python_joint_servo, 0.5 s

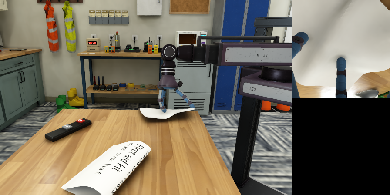R joints 43 32 32 17 -88 -104, 472 -297 915, 22 20 -96, 46 84 28, 115, tips 0 -71 147, 97 56 127, -12 7 147. Torso joints 670. Camera 1148 289 1260, -65 -69 -31, -73 68 1
arm.servo_j([0.754, 0.032, 0.032, 0.297, -1.544, -1.816])
arm.gripper.move(0.115)
arm.move_thumb(0.000, -0.071, 0.147)
arm.move_index(0.097, 0.056, 0.127)
arm.move_middle(-0.012, 0.007, 0.147)
torso.move(0.670)

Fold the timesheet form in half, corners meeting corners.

arm.servo_j([0.745, 0.032, 0.032, 0.278, -1.541, -1.809])
arm.move_middle(-0.011, 0.006, 0.146)
torso.move(0.676)
